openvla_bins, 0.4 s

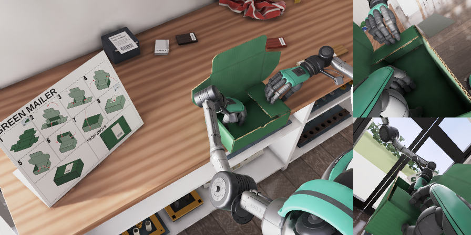R 350 -60 1318, -49 73 48, -71 -2 -71, 45, tips 16 22 124, 21 80 125, 4 82 125, -12 77 121, -27 79 109. L 200 28 1327, 7 68 73, -82 46 -35, 39, tips 15 -20 124, 21 -74 125, 4 -73 125, -12 -75 122, -28 -77 109. Base. Camera 1924, -1 -62 -78

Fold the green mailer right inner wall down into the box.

123 136 145 189 167 105 92 128 130 127 128 126 128 128 125 128 128 125 128 128 125 128 128 128 128 128 128 128 127 128 128 128 128 128 128 128 127 128 128 128 128 128 128 128 128 128 128
